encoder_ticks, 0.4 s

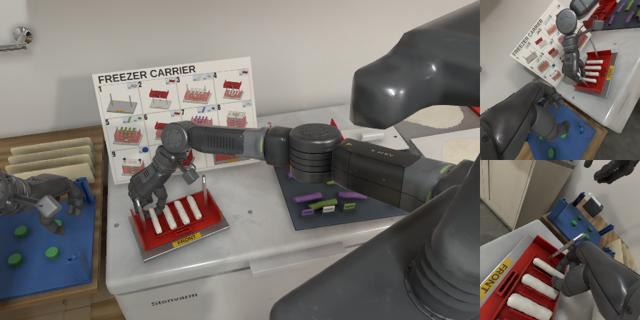R joints 73 -7 -83 30 105 -56 -58, 568 109 39, 0 0 -100, 11 99 0, 4, tips 16 33 124, 16 59 125, 7 45 63, -10 43 56, -22 42 51. L joints 99 62 -102 93 107 -51 -21, 514 282 192, 0 -1 -100, -68 73 -1, 31, tips 15 -24 124, 23 -70 125, 6 -70 125, -10 -40 66, -21 -39 60. Torso joints 354. Base. Camera -43 246 782, 61 -39 -69, -54 -84 0
2884,1971,1104,2395,3242,1406,1389,4,16,33,124,16,59,125,7,45,63,-10,43,56,-22,42,51,3179,2755,892,3110,3261,1473,1807,31,15,-24,124,23,-70,125,6,-70,125,-10,-40,66,-21,-39,60,354,0,0,2048

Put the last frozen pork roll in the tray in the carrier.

2883,1972,1104,2395,3242,1407,1389,8,16,30,124,16,62,125,7,45,62,-10,42,56,-21,41,51,3179,2755,892,3110,3261,1473,1807,31,15,-24,124,23,-70,125,6,-70,125,-10,-40,66,-21,-39,60,354,0,0,2048
